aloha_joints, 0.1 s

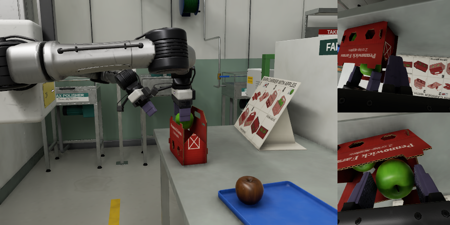R joints 95 14 -100 89 95 -72 74, 537 30 1006, 4 14 -99, -1 99 14, 64. L joints 75 58 -87 136 47 -62 53, 447 163 1000, 54 -35 -77, 54 84 0, 0. Torso joints 341. Base. Camera 247 -994 1209, 22 96 -18, 97 -23 -2
[1.311, 1.015, -1.515, 2.380, 0.818, -1.086, 0.930, 0.00, 1.657, 0.243, -1.753, 1.546, 1.657, -1.264, 1.284, 0.68, 0.341, 0.000, 0.000, 0.000]

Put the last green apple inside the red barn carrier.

[1.311, 1.015, -1.515, 2.379, 0.818, -1.086, 0.930, 0.00, 1.623, 0.239, -1.768, 1.541, 1.625, -1.241, 1.281, 0.62, 0.342, 0.000, 0.000, 0.000]
